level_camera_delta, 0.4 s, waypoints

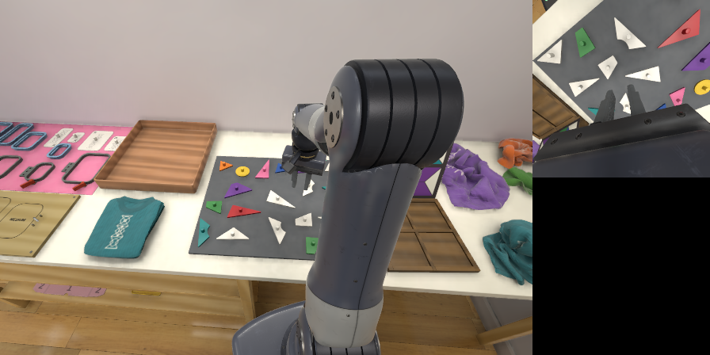R 102 535 479, 1 100 0, -96 1 30, 25. Base. Camera 690, 0 73 69, 100 0 0

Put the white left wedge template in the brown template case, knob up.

R439594556501500501500 B500500500
